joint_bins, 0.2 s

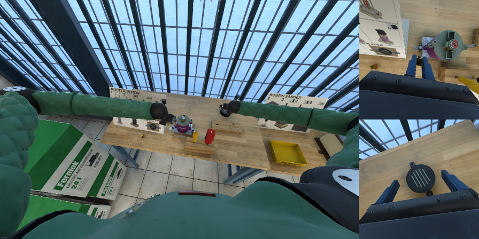R joints 49 67 -81 107 -161 59 90, 747 -499 77, 61 -28 -74, -41 -91 0, 110. L joints 78 35 -106 125 -138 69 76, 612 -6 175, 39 -19 -90, -44 -90 0, 14. Torso joints 849. Base. Head -8 52. Camera 138 -14 800, 60 -8 -79, -14 -99 0

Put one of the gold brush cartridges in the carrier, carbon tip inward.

128 128 128 128 128 128 128 254 127 109 134 124 129 145 149 0 128 128 128 128 128 128
